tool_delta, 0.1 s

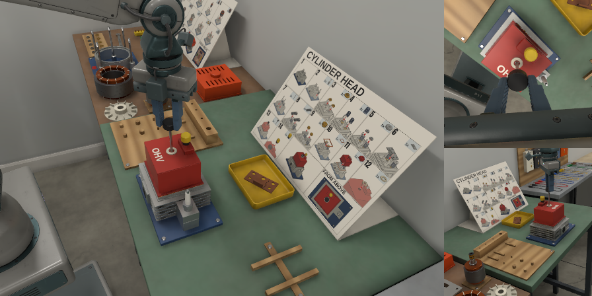R -88 421 557, 2 100 -1, 95 -2 -31, 28. Base. Camera 1454, 3 66 75, 100 -5 0

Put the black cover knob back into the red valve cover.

R500500505500500500486 B500500500
